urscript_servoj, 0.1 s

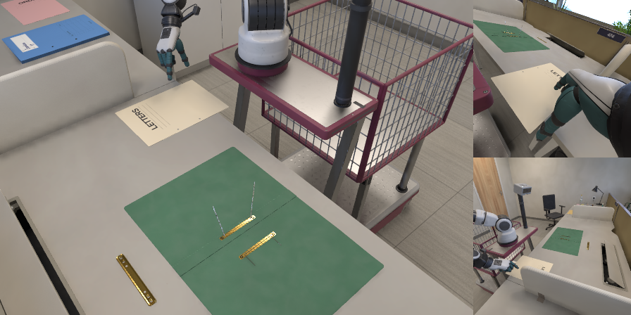R joints 126 60 62 140 -20 29 -74, 457 -312 812, -3 29 -96, 88 46 11, 70, tips 15 -11 123, 15 104 124, 6 44 74, -10 41 66. Camera 1065 768 1555, -45 -57 -68, -78 63 -1
servoj([2.1920, 1.0422, 1.0845, 2.4422, -0.3507, 0.5051, -1.2830])
rq_move(70)
set_thumb([0.015, -0.011, 0.123])
set_index([0.015, 0.104, 0.124])
set_middle([0.006, 0.044, 0.074])
set_ring([-0.010, 0.041, 0.066])

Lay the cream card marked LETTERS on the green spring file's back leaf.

servoj([2.1651, 0.9910, 1.0523, 2.4264, -0.2991, 0.5084, -1.1958])
rq_move(120)
set_thumb([0.015, 0.000, 0.124])
set_index([0.015, 0.088, 0.125])
set_ring([-0.010, 0.040, 0.067])
